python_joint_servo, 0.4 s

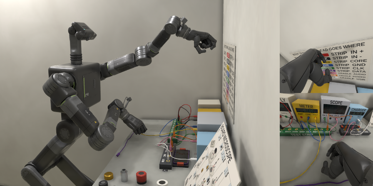R joints 45 5 -87 114 2 -99 122, 323 132 791, 8 48 -87, 94 -33 -10, 8, tips 17 31 106, 18 64 108, 6 44 75, -10 40 66, -21 39 60. L joints 110 -1 -57 40 32 -82 66, 724 57 1259, 42 -15 -90, -81 -50 -30, 12, tips 17 -28 106, 17 -67 108, 6 -43 74, -10 -40 66, -22 -39 59. Torso joints 263. Base. Camera 785 -1248 1339, -30 93 -21, 95 30 -5
right.servo_j([0.786, 0.082, -1.521, 1.991, 0.041, -1.722, 2.129])
right.gripper.move(0.008)
right.move_thumb(0.017, 0.031, 0.106)
right.move_index(0.018, 0.064, 0.108)
right.move_middle(0.006, 0.044, 0.075)
right.move_ring(-0.010, 0.040, 0.066)
right.move_little(-0.021, 0.039, 0.060)
left.servo_j([1.913, -0.013, -1.000, 0.696, 0.552, -1.435, 1.149])
left.gripper.move(0.012)
left.move_thumb(0.017, -0.028, 0.106)
left.move_index(0.017, -0.067, 0.108)
left.move_middle(0.006, -0.043, 0.074)
left.move_ring(-0.010, -0.040, 0.066)
left.move_little(-0.022, -0.039, 0.059)
torso.move(0.263)
base.move(0.000, 0.000, 0.000)

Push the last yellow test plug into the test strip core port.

right.servo_j([0.786, 0.081, -1.522, 1.992, 0.040, -1.724, 2.130])
right.move_index(0.018, 0.063, 0.108)
right.move_little(-0.021, 0.039, 0.059)
left.servo_j([1.912, -0.010, -1.000, 0.701, 0.553, -1.437, 1.150])
left.move_index(0.017, -0.066, 0.108)
left.move_little(-0.021, -0.039, 0.059)
base.move(-0.004, 0.021, 0.190)
